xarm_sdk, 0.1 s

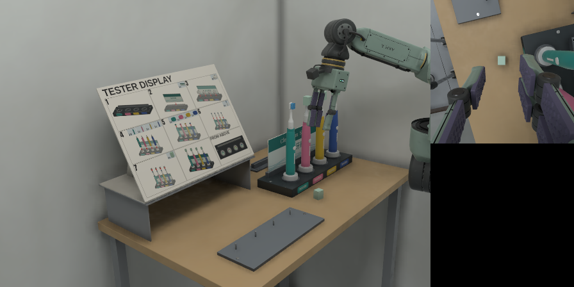R 557 -45 1081, 6 25 -97, 97 -23 0, 36. Base. Camera -83 1053 1442, 66 -69 -31, -73 -68 -4
arm.set_servo_cartesian([557.5, -45.0, 1080.7, 179.9, -14.7, 76.8])
arm.set_gripper_position(255)
base.move(0.0, 0.0, 0.0)

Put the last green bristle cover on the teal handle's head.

arm.set_servo_cartesian([556.0, -44.8, 1023.7, 180.2, -15.0, 76.9])
